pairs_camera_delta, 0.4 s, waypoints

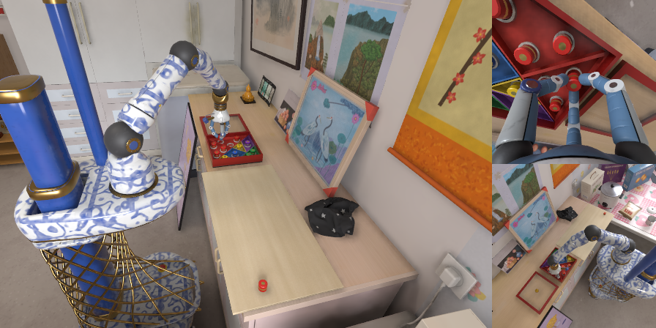R -127 -141 1393, -5 80 60, -25 -59 77, 19, tips 0 -18 146, 15 8 146, -16 9 146. Base. Camera 723, 4 -82 -56

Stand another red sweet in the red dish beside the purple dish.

position x=+0 y=+10 z=+7 rotation rx=+0.1 ry=+0.1 rz=-0.1 grip=-15 thumb thumb_x=+0 thumb_y=+9 thumb_z=-4 index index_x=-13 index_y=-7 index_z=-7 middle middle_x=+13 middle_y=-7 middle_z=-7 | base forward=+0 left=+0 turn_left=+0.0
